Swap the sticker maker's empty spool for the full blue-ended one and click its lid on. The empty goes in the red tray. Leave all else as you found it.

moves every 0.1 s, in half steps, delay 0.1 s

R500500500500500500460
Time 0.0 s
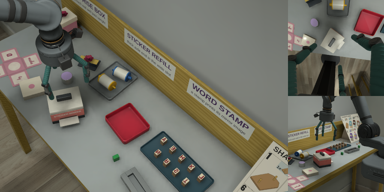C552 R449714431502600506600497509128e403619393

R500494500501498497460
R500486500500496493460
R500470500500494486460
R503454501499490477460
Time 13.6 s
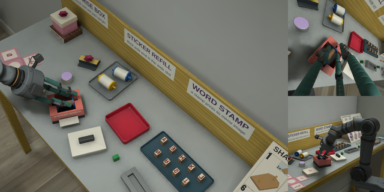C552 R448743437567571522567429522037e360672380

R498516501
R500506500
hold
hold
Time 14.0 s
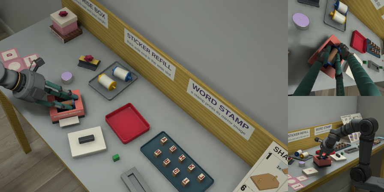C552 R448746437567571522567429522037e360672381

R499500498500500500483
hold
R500500500
hold
hold
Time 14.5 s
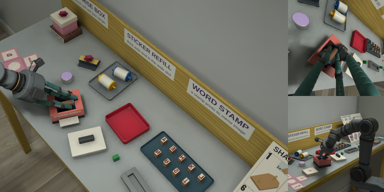C552 R448746437567571522567429522027e360672381

R500502500
R500502500500500500493
R500502500500500500504
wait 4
R500488500
R500474500
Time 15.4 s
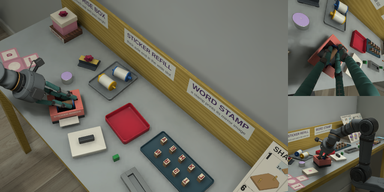C552 R448745437567571522567429522026e360672380

R503456501
R509446499500504500500
R532454491500512500500
R560470486500520500500
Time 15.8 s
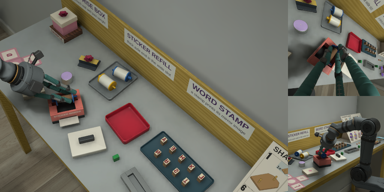C552 R450735436568571519568430519026e361672379

R584486480500526500500
R595494475499530498500
R599498473501532497500
R601498472501532497500
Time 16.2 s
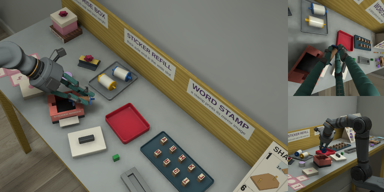C552 R470734431569572504572430504026e375673389

R602498474501530497500
R600500475501530497500
R600502475500532496500
R595508475500532496500
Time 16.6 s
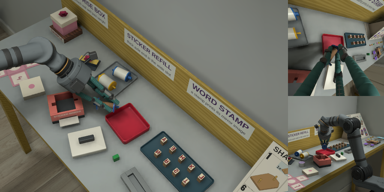C552 R492734425568572487571430487026e394679400

R585524477499528498500
R568536483499524498500
R540534492501516497500
R513526499501508497500
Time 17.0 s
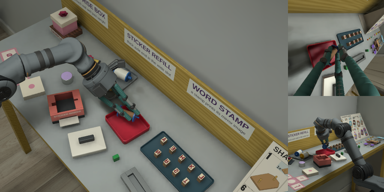C552 R507741421565572474567430474026e410690406

R503512501
hold
R500502500500500500500
hold
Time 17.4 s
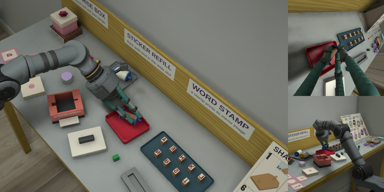C552 R507743421565571474566430473026e410690407

hold
hold
R494504502
R488510503
R489522502
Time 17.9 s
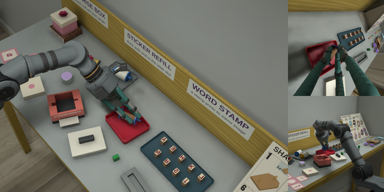C552 R506744421565571474566430473026e409690407

R496532500
R500532500
R500522500
R499514498
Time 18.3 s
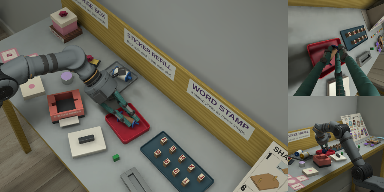C552 R505750421565571474566429474026e408690408

R499508498
R500504500
hold
hold
R500502500
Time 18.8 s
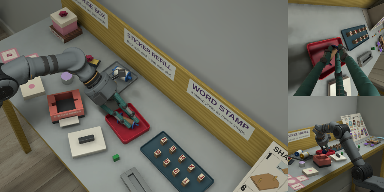C552 R505751421565571474566430473026e408690408

R500504500500500500514
hold
R500500500
hold
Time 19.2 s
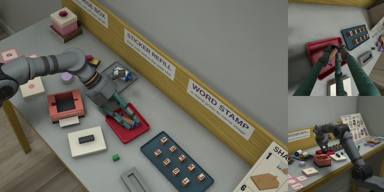C552 R505752421565571474566430473039e408690408

R500496500
hold
hold
hold
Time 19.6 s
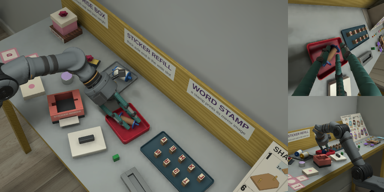C552 R505751421565571474566430473040e408690408

hold
R500498500
R500490500e502488496
R500476500e502472496
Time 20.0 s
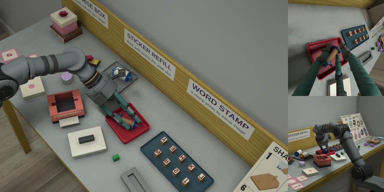C552 R505750421565571474566430474040e409689408

R500460500e501460497
R498450501e499456498
R500448500e499456498
R502454499e500458500
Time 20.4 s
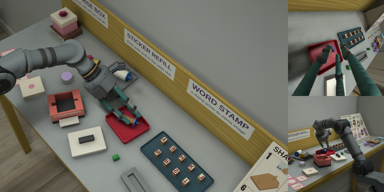C552 R505740421565571474566430474040e409680407

R500458500e500458500
R500458500e500458500
R500458500e500458500
R500460500e500458500
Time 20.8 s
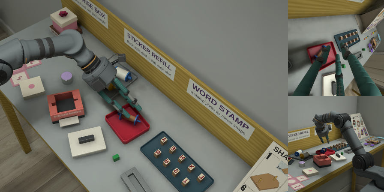C552 R505730421565571474566430473040e409671407

R500468500e500460500
R500482500e501472502
hold
hold
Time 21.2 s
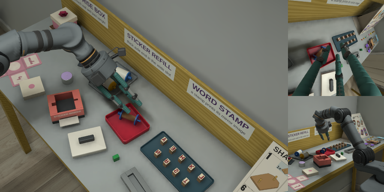C552 R505726421565571474566430473040e409665407

hold
hold
hold
B505500500
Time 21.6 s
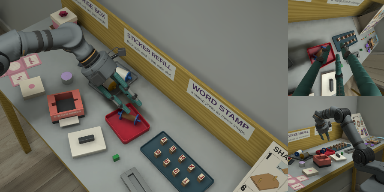C552 R505726421565571474566430473040e409665407

B518500500
B532500500
B537500500
B531500500
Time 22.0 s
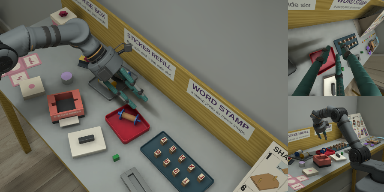C552 R513726429565571474566430474040e417665415

hold
hold
hold
hold
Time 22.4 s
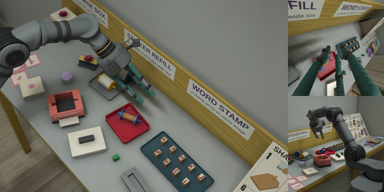C552 R515725431565571474566430473040e420665418

hold
hold
hold
hold
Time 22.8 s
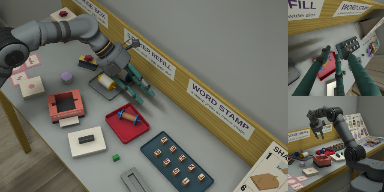C552 R516726432565571474566430473040e419665418

hold
R494504513501500502520
R484506531504502502500
R474514559507504503500
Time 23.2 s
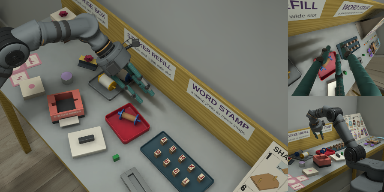C552 R514727435564572474566431472046e419665419

R464518582509504504500
R457522593510504505500
R455522597510504505500
R454522600510504505500
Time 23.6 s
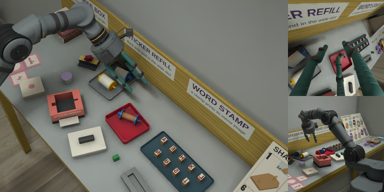C552 R505731454561576478568435465060e418672430

R454524600511504507500
R457524596512504504500
R463524587511504502500
R475524561507502503500
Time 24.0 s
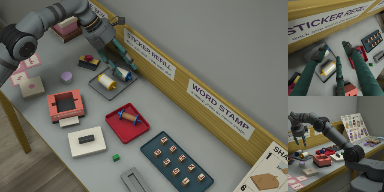C552 R496736475557580482569441457060e417684442

R487524532504502502500
R499512510
R499502503503500501500
hold
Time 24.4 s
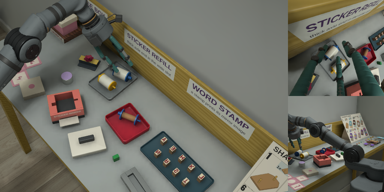C552 R494740479556581483569443455060e417689445

hold
hold
R500512496
R495524492
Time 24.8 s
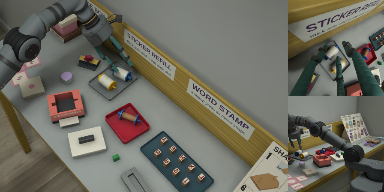C552 R494741479556581484569443455060e417687444

R494534494500502500500
R497540499
R502540499
R500530500
